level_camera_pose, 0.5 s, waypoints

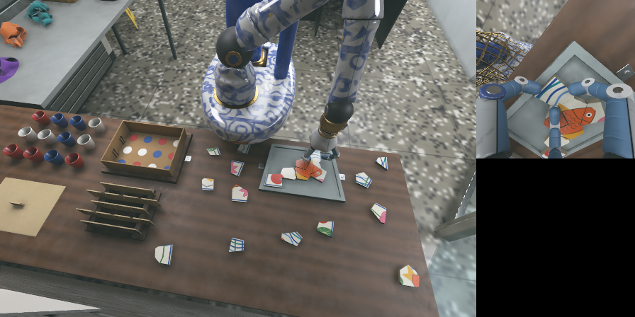R 284 727 467, 2 100 5, 8 5 -100, 46, tips 0 -32 133, 26 15 132, -28 14 133. Base. Camera 753, 0 85 53, 100 0 0
R571682367502600505508505400046t500500500i500500500m500500500 B500500500

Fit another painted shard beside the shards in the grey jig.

R571680366502600505508505400040t500504499i496497499m506498499
